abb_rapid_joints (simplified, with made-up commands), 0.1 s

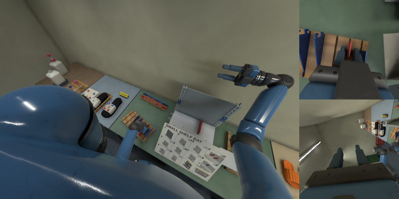R joints 9 52 73 94 -101 -143, 654 -89 613, -4 100 -5, -5 -5 -100, 40. L joints 14 -20 103 17 -56 -34, 406 239 48, 49 -13 -86, -25 -97 1, 28. Torso joints 807. Base. Camera 97 36 926, 54 29 -79, 48 -88 0
T_ROB_R: MoveAbsJ [9.3,51.8,72.5,94.4,-101.3,-142.5], v10, fine, tool0;
T_ROB_R: g_MoveTo 39.6;
T_ROB_L: MoveAbsJ [13.8,-19.8,102.6,17.2,-56.5,-34.2], v10, fine, tool0;
T_ROB_L: g_MoveTo 28.4;
Set_torso [806.8];
Set_base [0.0,0.0,0.0];

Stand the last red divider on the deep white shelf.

T_ROB_L: MoveAbsJ [13.7,-19.7,102.2,17.2,-56.2,-34.2], v20, fine, tool0;
Set_base [0.0,-0.1,0.0];
